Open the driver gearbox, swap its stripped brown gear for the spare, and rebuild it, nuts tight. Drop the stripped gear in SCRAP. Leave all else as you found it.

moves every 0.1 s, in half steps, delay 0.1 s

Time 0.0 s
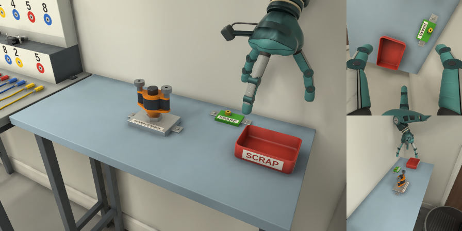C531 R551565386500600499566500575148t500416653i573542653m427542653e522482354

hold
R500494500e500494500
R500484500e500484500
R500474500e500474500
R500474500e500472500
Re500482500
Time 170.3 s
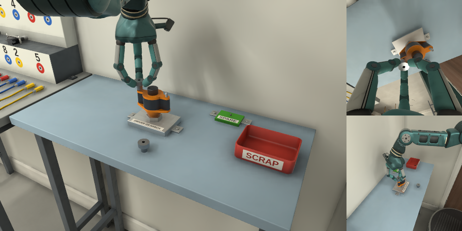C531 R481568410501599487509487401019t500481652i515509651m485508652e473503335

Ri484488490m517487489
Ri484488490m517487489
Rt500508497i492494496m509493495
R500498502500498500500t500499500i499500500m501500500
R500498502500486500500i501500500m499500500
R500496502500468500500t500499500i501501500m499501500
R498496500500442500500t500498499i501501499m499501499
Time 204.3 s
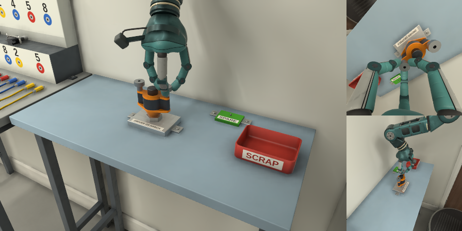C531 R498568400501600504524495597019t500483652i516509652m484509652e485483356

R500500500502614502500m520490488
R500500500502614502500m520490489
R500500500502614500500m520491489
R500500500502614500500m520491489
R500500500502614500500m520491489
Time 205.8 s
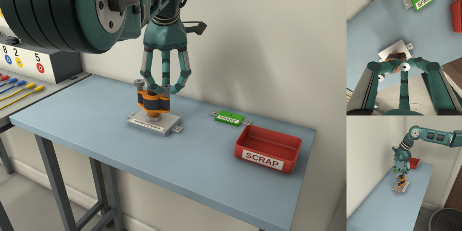C531 R497568400499600496497496400019t500483652i516509652m485509652e477509323

Rm520492490
R502500498500500498500t501513494i481489489m518492491
Rt500506497i491495496m508496496
R502498498500496498500t500499500i500500501m500500499
R502498498500482498500t500499500i501500500m499501500
R502496500500464498500t500499500i501501500m499501500
R502496500500434498500t500499500i502501499m499501500
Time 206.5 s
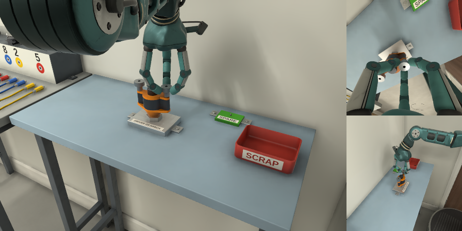C531 R497568400499600496499496400022t500480652i517510653m483510652e477509322

R500494500500404498500t500497499i503502499m497502499
R500494500500386500500t500496500i504502500m496502500
R500496500500380500500t500495500
R502498502500378500500t500498500
R502498502500378500500
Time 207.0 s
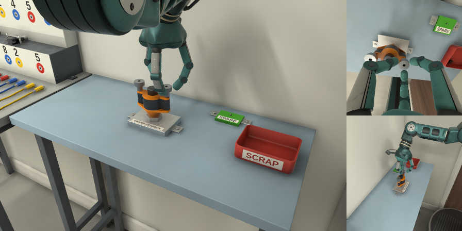C531 R497567400504600497574495432031t500476652i520512652m480512652e483505329

R500498502500378500500t500501500
R500500500500378500500
R500500500500380500500
R500498500498380500500
R498498500498378500500
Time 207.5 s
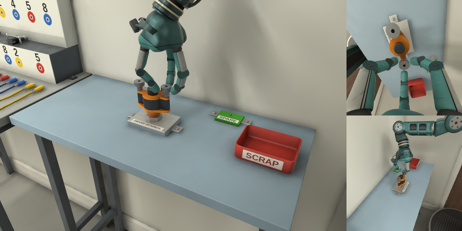C531 R498567400505600502594495535032t500475652i521512652m479512652e488493345

R498498500500378500500
R498500498500378500500
R498500498500378500500
R500500500500380500500
R500500500500380498500
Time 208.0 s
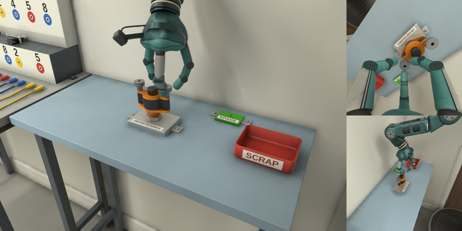C531 R498567400500600505512495599032t500475652i521512652m479512652e484485355

R500500500500378498500
R500500500500378498500
R500500498500380498500
R500500498500380498500
R500500498500378498500
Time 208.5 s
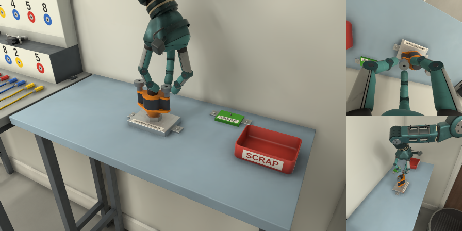C531 R498567400496600503417495556032t500475652i521512652m479512652e476497344

R500502498500378500500
R500502498500380500500
R502502500500380500500
R502502500502388498500
R502506500502404498500
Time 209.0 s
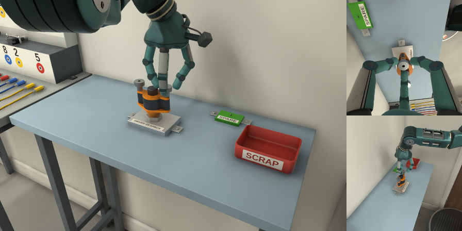C531 R498567400495600497412495452032t500475652i521512652m479512652e474507328

R500506500502428500500
R500504500502454500500
R500502500500476500500
R502500500500490500500
hold
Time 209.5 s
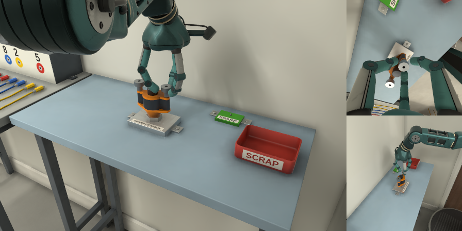C531 R498568400498600496453496412032t500475652i521512652m479512652e475509323

R500500498
Ri499499500m501500500
Rt500504500i496498500m504498500
R498500500500502500500
Rt500504500i496497500m504498500
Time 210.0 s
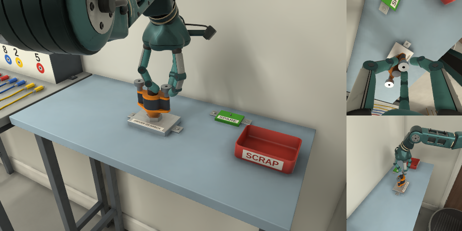C531 R498568400498600496454496411030t500476652i520512652m480512652e475509323

R500500500500502500500t500504500i496497500m504498500
R500500500500504500500t500502500i496497500m504498500
R500500500500508500500t500499500i500500499m502499500
R500500500500522500500t500505498i493496497m507496497
R500500500500542500500t500512495i486492492m514492492
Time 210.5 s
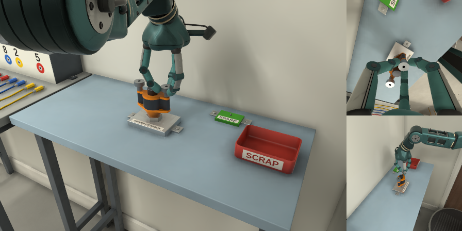C531 R498568400498600497451496413022t500479653i516509653m484509653e475509323

R500500500498572500500t500514494i483490491m516490490
R500500500498602502500t500512495i487492493m514492492
R500500500500616500500
R500500498500622500500t500514494i486491492m515491491
R500500498498622500500t500515492i484490490m518489489
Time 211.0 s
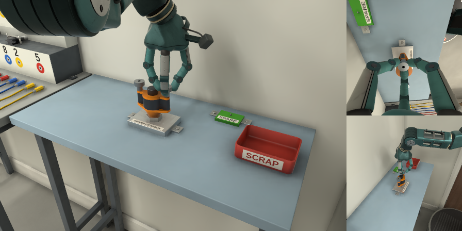C531 R497568400495600499406495466019t500480652i514508652m485509652e473506330

R502500498498622500500t500516492i483489489m519488488
R502500498498622500500m519488488
R500500496500622500500m519488488
R500500496500622502500m519488488
R500500496498622502500
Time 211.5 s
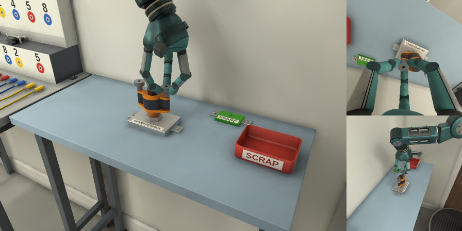C531 R497568401497600504427495568018t500481652i514508652m485509652e476495347

R500498496498622502500
R500498496500622502500i483489490m519488488
R500500494500624502500i483489490m518488488
R500500494500624504500i483489490m518488488
R498500496502624504500i483489489m518488488
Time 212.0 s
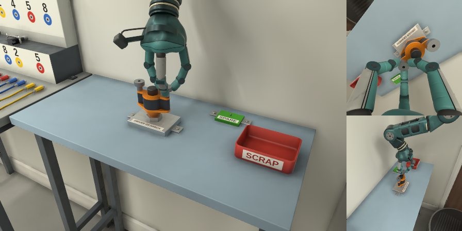C531 R498568401503600504527495596018t500481652i514508652m485509652e485483357

R498500496502624502500i482489489m518488488
R498500496502622502500i482489489m518488488
R498500496502622502500i482489489m518488488
R498500498502624502500i483489489m517488488
R498500498502624502500i483489489m517488488
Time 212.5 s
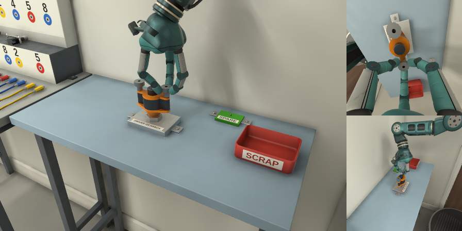C531 R498568400505600500598495519018t500481652i515508652m486508652e488494344

R498500498502622502500i483489490m517488489
R498500498504622500500i483489489m517488489
R498500500502624500500i483489489m517488489
R498500500502624500500i483489489m517488489
R498500500504614498500i483489490m517488489
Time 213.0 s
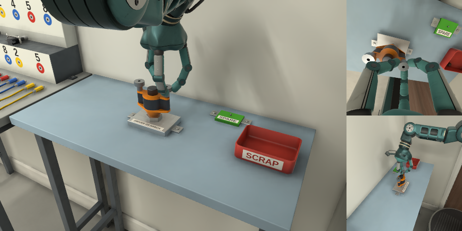C531 R498568400503600495562494421018t500481652i514508652m486508651e482506328

R498498500504600498500i484489490m517487489
R498498502504568498500i484489490m517487489
R500498502502532500500i484489490m516487489
R500498502i484488490m517487489
Ri484488490m516487489
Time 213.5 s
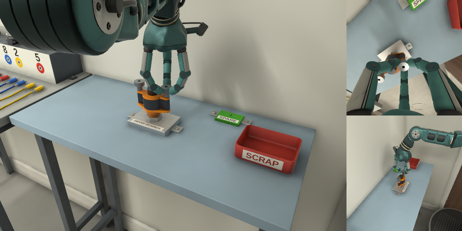C531 R498568400499600495494495400018t500481652i514508652m486508652e477509322

R500498502502498498500i485489491m516487490
Rt500512495i490491494m511490493
Rt500508497i493494497m507493496
R500500502500498500500t500502499i498498499m502498499
R500498502500492500500t500499500i500500499m499500500
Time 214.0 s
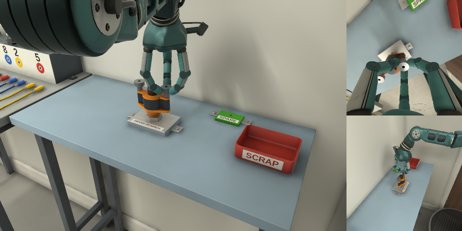C531 R498568400500600496494496400019t500480652i515508652m485509652e477509322

R500498502500474500500t500499500i501500500
R500496500500450500500t500498499i501501499m499501499
R500494500498418500500t500498499i501501499m498501499
R500494500498394500500t500496500i502501499m497502500
R500494500500380500500
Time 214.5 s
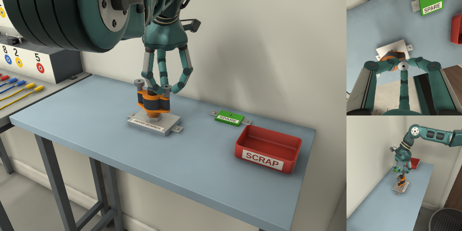C531 R498567400502600495529495404025t500477652i517510652m483510652e479508324

R500498500502378500500t500499500m499501500
R500500502500380502500i503501500m498501500
R500500502500380502500t500501500
R500498502500378500500i502501501
R500500500500378500500t500500501m499501501
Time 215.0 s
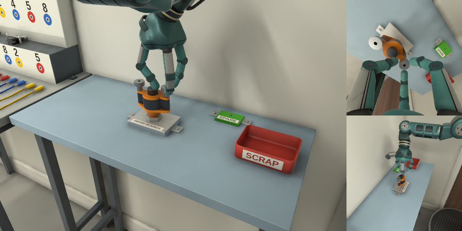C531 R498567400505600499598495481031t500475652i520512651m480512652e487500337

R500500500500380500500
R498498498500378500500
R498498498500378500500
R498500500500380500500
R498500500500380498500
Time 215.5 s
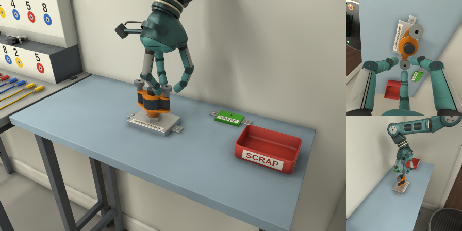C531 R498567400503600504561495579033t500475653i521512652m479512653e487486352

R498500500500378498500
R500500498498378498500
R500498500500380500500
R500500500500380500500
R500500498500380498500
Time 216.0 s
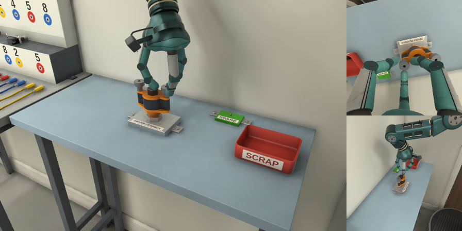C531 R498567400498600504459495591032t500475653i521512652m479512653e479489352

R500500498500378498500
R500502498500378498500
R500502498500380498500
R500500498500380500500
R500500500500378500500
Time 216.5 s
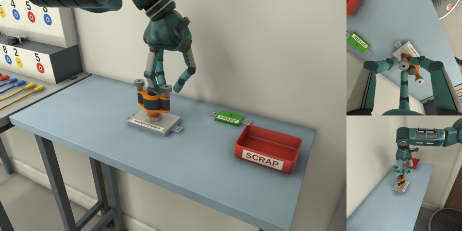C531 R498567400496600500400496505032t500475653i521512652m479512653e473503336

R502502500502384500500
R502506500502396500500
R502508500502414500500
R500506500502440498500
R502502500502464498500
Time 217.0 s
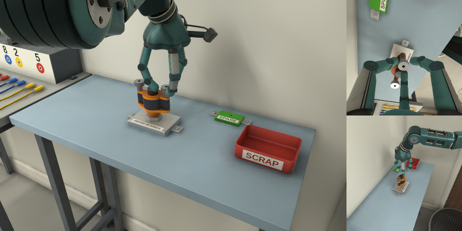C531 R498568400497600496440495420032t500475653i521512652m479512653e474509324

R500502500500484500500
hold
hold
Rt500502500i499499500m502499500
R502498498500502500500t500506500i496498500m505497500
hold
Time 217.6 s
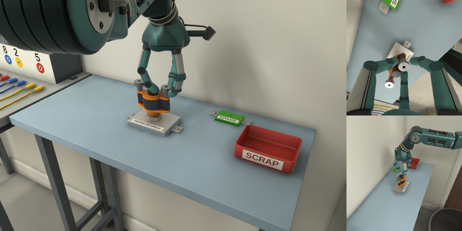C531 R498568400498600496454496411032t500476653i521512652m479512653e475509323

R500500500500504500500t500506500i496497500m505497500
R500500500500506500500t500500499i496497500m505497500
R500500498498510500500i496497500m501500499
R500500498498528500500i498499500
R500500500500550500500t500509497i493496496m509495495
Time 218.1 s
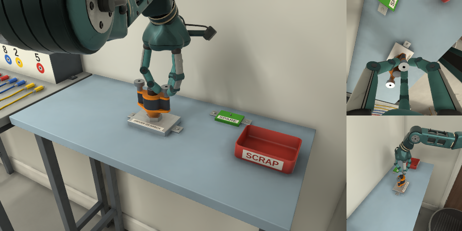C531 R498568400498600496449496414023t500479653i516509653m483510654e475509323

R498500500500582500500t500514495i487493492m516491492
R498500500500606500500i488493493
R498500500500618500500t500513495i487493493m516491492
R500500500500622500500t500514493i485492491m518490490
R500500500500622500500t500516493i483491490m520488489
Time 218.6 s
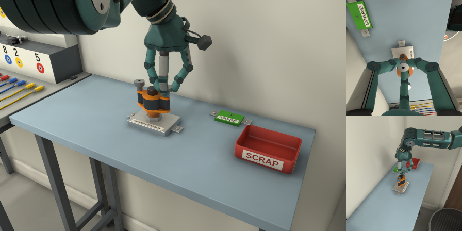C531 R498568400496600499404495472019t500481652i514508652m484509652e473506331

R500500500500622500500t500517492i481489489m522487487
R500500500498622500500
R502500500498622502500i482490489
R502498500500622502500
R502498498500622500500
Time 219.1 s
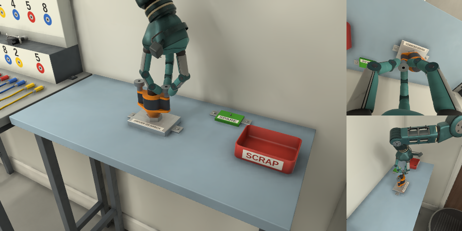C531 R497568400497600504432495573019t500482652i514508652m484509652e477493348

R502500498500622500500
R502500498500624502500
R502498496500624502500
R502500496500624502500
R502500496500624502500
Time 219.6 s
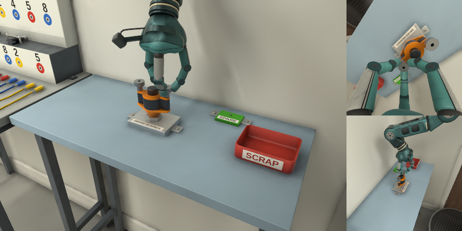C531 R497568401502600504534495594019t500482652i514508652m484509653e486482356

R502500496502624502500
R502500496502622502500
R502500496502622502500i481490489m523488487
R500500496502622500500i481490489m523488487
R500500496502622500500t500517492i481490489m522489487
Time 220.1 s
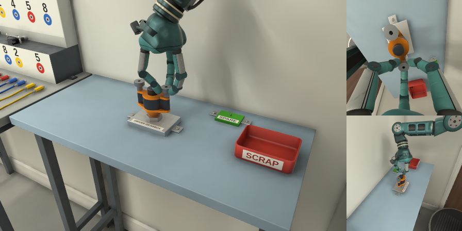C531 R498568401505600500599495512019t500482652i515508652m485509652e488495343

R500500496502624500500i481490489m523489487
R500500496502624500500i481490489m522489487
R498500496502622500500i481491489m522489487
R498500496502620498500t500518491i481491489m522489487
R498500498502610498500i481491489m522489487
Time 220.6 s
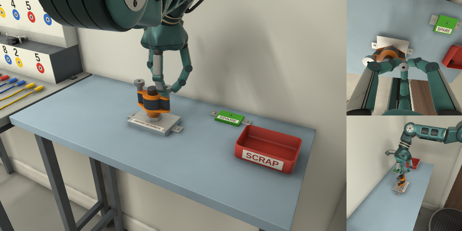C531 R498568400502600495556495417019t500481652i514508652m485509653e482506328

R498500498504594498500i481491489m522489487
R498500500504556498500i481491489m523489486
R498500500502522498500i481491489m523489486
Ri481491489m523489486
Ri481491489m523489486
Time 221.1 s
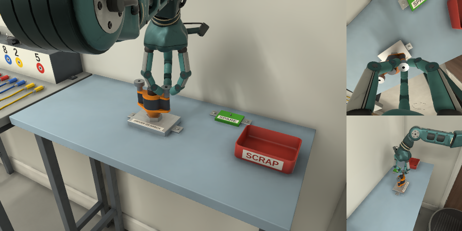C531 R498568400499600495493495400019t500481652i514508652m485509653e477509323

Rt500514494i486493493m518492491
R498500500502496498500t500505498i495498498m506497497
R498500500500492500500t500499500i501500500m499500500
R498498500500478500500t500499500
R498496500500458500500t500498500i501501500m499501500
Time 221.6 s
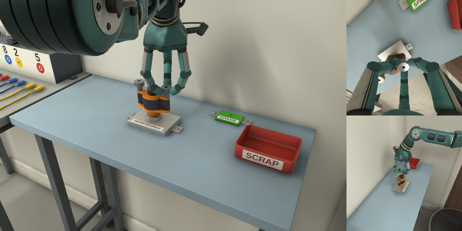C531 R498568400500600496495496400021t500480653i515509652m484509653e477509322

R500492500500424500500t500498499i501501499m498501499
R500490500500396500500t500496499i505503499m495503499
R502492502502382500500t500496499m495503500
R502498502502380500500t500498500i504502500
R500500502500378500500
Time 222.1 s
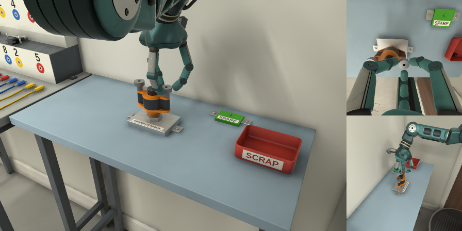C531 R498567400503600496562495422031t500475652i520512652m480512652e482506327

R500498502500378500500
R500498500500378500500i500500501
R500500500500380500500
R500500500500380500500
R498498500500378500500
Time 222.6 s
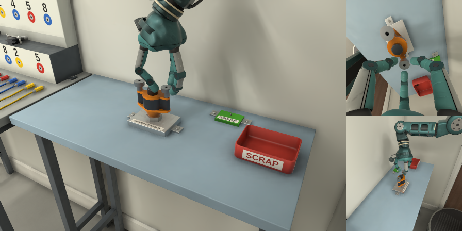C531 R498567400505600501598495520034t500475652i522513653m478513653e488495343

R498498500498378500500
R498498500498378500500
R498498500500380500500
R498500498500380500500
R500500498500378500500
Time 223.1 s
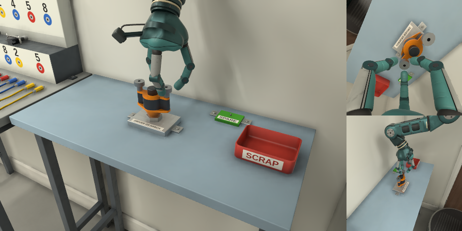C531 R498567400501600505527495596034t500475652i521512653m478513653e485484355

R500500500500378498500
R500502498500380498500
R500502498500380498500
R500500500500380498500
R500500500500378500500
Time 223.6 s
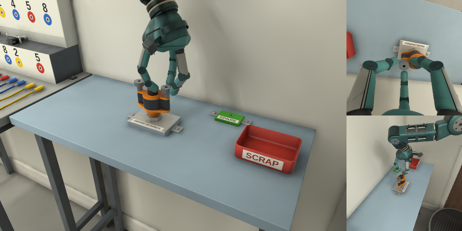C531 R498567400496600503427495568034t500475652i521512653m478513653e476494347

R500500498500378500500
R500500498500380500500
R500500498502380498500
R502502500502382500500
R502506500502394500500
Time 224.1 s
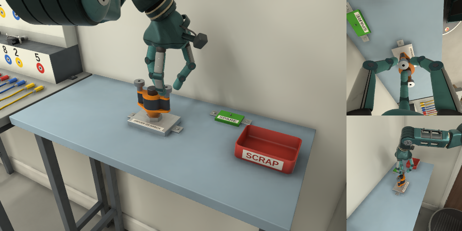C531 R497567400495600498406495466034t500475652i521512653m478513653e473506330

R502510500502408498500
R500508500502434498500
R502504500500460500500
R500502500500482500500
R500500498500494500500
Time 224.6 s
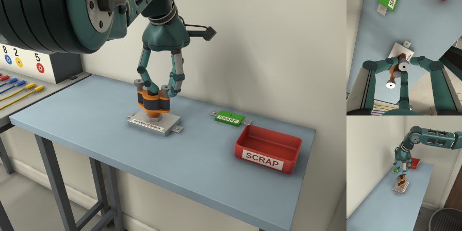C531 R498568400498600496451496413034t500475652i521512653m478513653e475509323

R500500498
hold
Rt500502500i497498500m503498500
Rt500505500i495497500m505497500
hold
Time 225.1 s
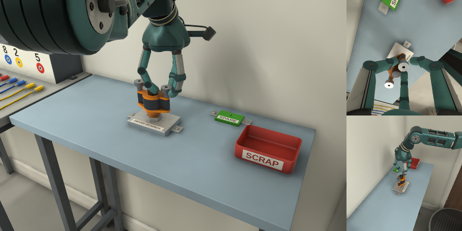C531 R498568400498600496453496412031t500476652i520512653m479512653e475509323

R500500500500502500500t500505500i495497500m505497500
R500500500500504500500t500499500i495497500m505497500
R500500500500506500500t500499500i495497500m501500500
R500500500500510500500t500504498i495497497m505497497
R500500500500528500500t500511496i488493493m513493493
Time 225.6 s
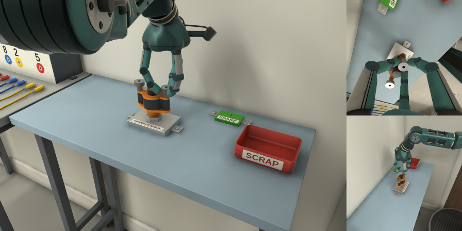C531 R498568400498600497450496413023t500478653i515509654m483510654e475509323

R500500500498550502500t500514495i485491491m516491491
R498500500498582502500t500512495
R498500500498606500500
R498500498500618498500t500512495i485491491m517491491
R498500500500622500500t500514494i483490490m519490490
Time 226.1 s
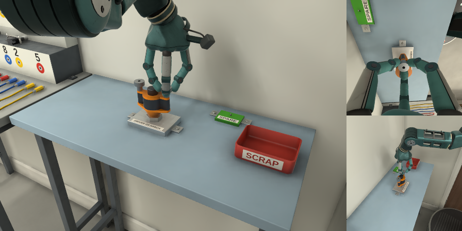C531 R498568400495600498408495462020t500481652i514508652m484509652e474507328

R500500500500622500500t500515493i481490488m521488488
R500500500498622500500t500516492i481489487m522488487
R500500500498622500500
R500498500498622500500i481490488m522488487
R500498500500622500500
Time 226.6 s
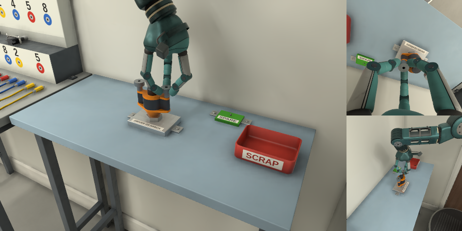C531 R497569400497600503425495566019t500481652i514508652m484509652e475496345

R502498500500622500500
R502498498500622502500t500515493m521489488
R502498498500622502500i481490488m522488487
R502498498500622502500
R502498498500622500500i480490488m522489487
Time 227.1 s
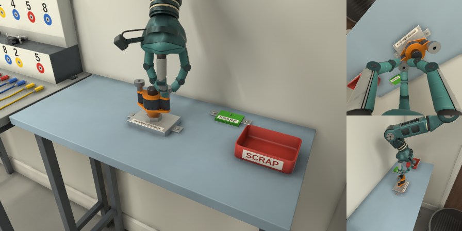C531 R498569401501600505524495597019t500481652i514508652m484509652e484482357

R502500498500622500500i480490488m522489487
R502500498500622502500i480490488m522489487
R502500498502624502500i480490488m522489487
R502500498502624500500i480490488m522489487
R502500496502622500500i480490488m522489488
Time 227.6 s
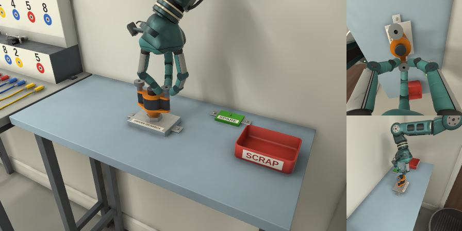C531 R498569401504600500597496523019t500481652i514508652m484509652e489491347

R500500496502622500500i480490488m522490487
R500500496502622500500i480491488m522490487
R500500496500622498500i480491489m522490488
R500500496500622498500i480491488m522490487
R500500496502622498500i479491488m522490488
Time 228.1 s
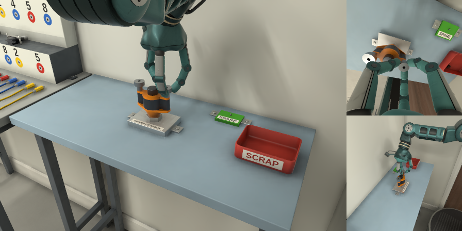C531 R498569400502600495565495424019t500481652i514508652m484509652e484504330

R500500496504612498500t500516492i479491488m522490488
R500500498502594498500i479491488m522490487
R498498498502556498500i480491488m522491487
Ri480491488m522491487
Ri479491488m522491487
